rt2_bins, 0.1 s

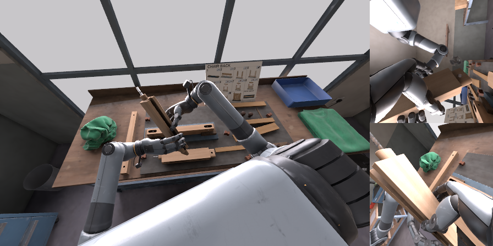R 413 -78 299, -64 72 -28, 71 41 -57, 54, tips 17 11 123, 27 81 125, 6 81 124, -16 82 121. L 366 -91 242, 28 -90 -33, 70 42 -58, 86, tips 16 5 124, 28 -98 125, 6 -98 125, -17 -98 121. Base. Head -24 55. Camera 117 -30 742, 52 -23 -82, -41 -91 0

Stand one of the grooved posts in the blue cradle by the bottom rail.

0 128 128 128 128 128 128 152 128 128 128 128 128 128 128 128 128 128 128 128 128 128 128 128 128 128 38 129 126 128 128 131 128 128 131 128 128 131 128 128 128 128 128 128
